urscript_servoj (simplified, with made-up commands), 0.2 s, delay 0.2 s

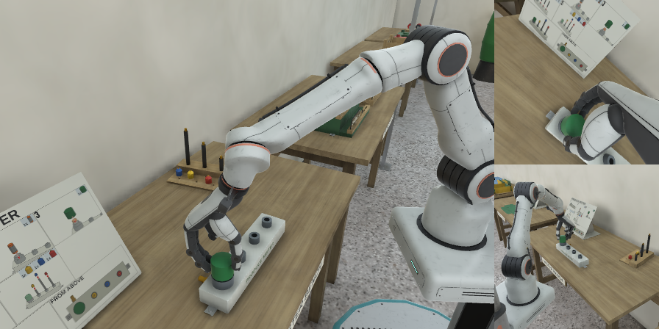R joints -17 27 92 -30 53 32, 667 181 106, -27 11 -96, 91 -30 -29, 49, tips 23 30 176, 34 101 178, 9 100 177, -14 60 80, -31 59 72. Torso joints 475. Base. Camera 586 794 697, 3 -88 -48, -100 -4 1
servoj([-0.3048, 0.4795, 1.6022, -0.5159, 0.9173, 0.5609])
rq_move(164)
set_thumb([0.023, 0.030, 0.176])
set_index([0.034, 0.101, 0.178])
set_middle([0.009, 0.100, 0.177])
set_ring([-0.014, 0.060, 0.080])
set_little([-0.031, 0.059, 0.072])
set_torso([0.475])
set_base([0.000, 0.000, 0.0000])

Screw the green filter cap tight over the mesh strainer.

servoj([-0.3603, 0.5510, 1.4904, -0.7454, 1.2871, 1.2680])
rq_move(192)
set_thumb([0.024, 0.056, 0.170])
set_index([0.033, 0.090, 0.175])
set_middle([0.009, 0.089, 0.174])
set_ring([-0.014, 0.061, 0.079])
set_little([-0.030, 0.059, 0.072])
set_base([0.000, 0.000, -0.0001])
